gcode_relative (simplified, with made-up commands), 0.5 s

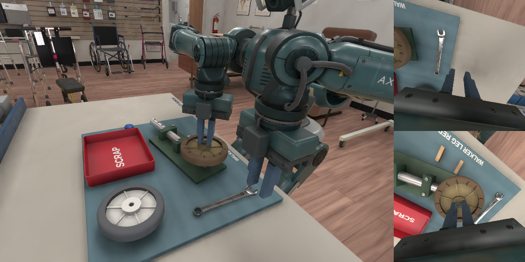R 409 155 108, 0 0 -100, -71 70 0, 12. L 418 358 135, 0 0 -100, 0 100 0, 22. Base. Camera 649 541 382, -42 -76 -48, -89 46 5

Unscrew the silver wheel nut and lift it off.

T1 G91 G1 X0.0 Y0.1 Z0.0 A-0.4 B-0.1 C-1.1 S21.9
